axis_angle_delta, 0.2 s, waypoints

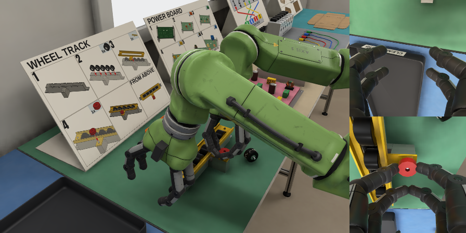R 501 -24 64, 4 26 -97, -99 16 0, 21, tips 18 -18 147, 18 18 146, -18 7 142, -18 -5 142. L 599 165 108, 36 -2 -93, -91 23 -36, 60, tips 18 38 146, 18 -38 147, -18 -38 146, -18 38 146. Base. Camera 407 569 528, 29 -80 -52, -94 -34 0

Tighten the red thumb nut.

right position: 0.7 -0.4 0.0; rotation: 0.00 0.00 -1.00 30.0; gripper: 0.6; thumb: 0.0 1.3 -0.5; index: 0.0 -1.8 -0.7; middle: 0.0 -0.4 -0.2; ring: 0.0 0.5 -0.2
left position: 0.0 0.0 0.0; gripper: 6.1; thumb: 0.0 0.0 0.0; index: 0.0 -0.1 0.0; middle: 0.0 -0.1 0.0; ring: 0.0 0.1 0.0
base: 0.0 0.0 0.0
